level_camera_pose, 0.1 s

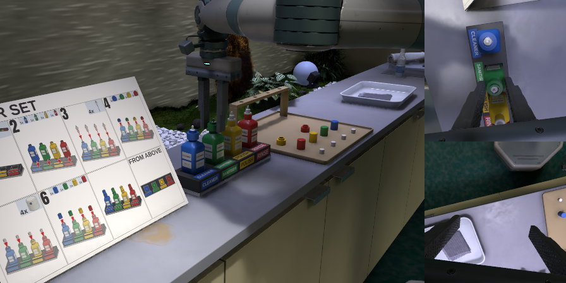R 665 149 1607, 0 100 0, -86 0 -52, 128. L 4 324 1077, 0 100 1, -81 0 59, 37. Base. Camera 458, 0 32 95, 100 -1 0
R666537652500600500414500448128 L501581519500600501419500559037 B500500500

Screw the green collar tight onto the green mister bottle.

L501581519500600500419500559000
